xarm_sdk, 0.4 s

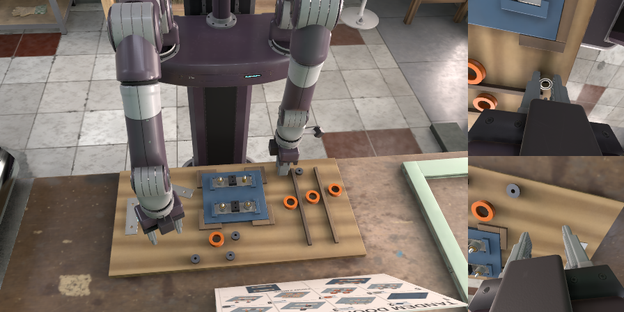R 524 -177 87, 0 1 -100, 39 -92 0, 52. L 318 149 34, 0 0 -100, -100 0 0, 20. Base. Camera 938 -75 899, -61 8 -79, 10 100 3
right.set_servo_cartesian([524.2, -176.7, 86.7, -179.7, -0.2, 22.8])
right.set_gripper_position(468)
left.set_servo_cartesian([317.8, 148.8, 33.6, 179.8, 0.2, -89.9])
left.set_gripper_position(185)
base.move(0.0, 0.0, 0.0)

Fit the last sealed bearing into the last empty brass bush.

right.set_servo_cartesian([524.2, -176.7, 86.6, -179.7, -0.2, 22.8])
left.set_servo_cartesian([321.1, 141.0, 67.2, 179.1, 0.0, -89.9])
left.set_gripper_position(0)
